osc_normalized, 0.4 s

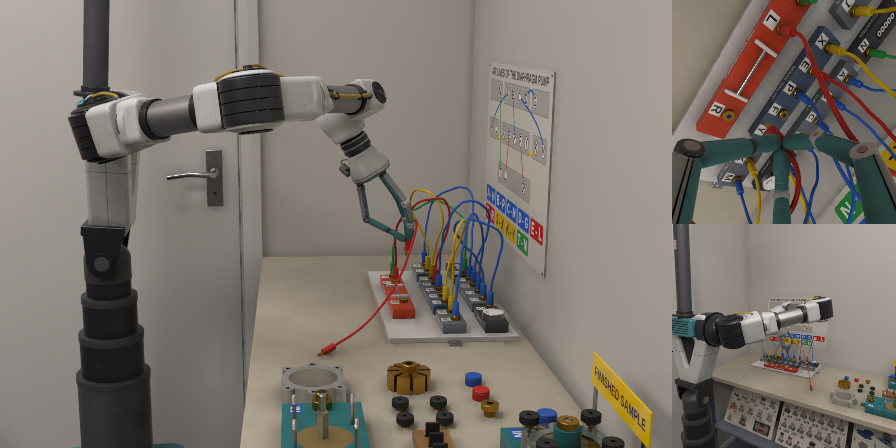R 642 -142 168, 50 0 -87, 87 5 50, 3, tips 0 -10 198, 6 2 200, -7 1 199. Base. Camera 351 -1933 583, 8 97 -21, 100 -8 0

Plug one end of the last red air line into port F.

[0.303, -0.011, -0.246, 0.000, 0.000, 0.000, 1.00, 0.000, 0.000, 0.000, 0.000, 0.000, 0.000, 0.000, 0.000, 0.000, 0.000, 0.000, 0.000]
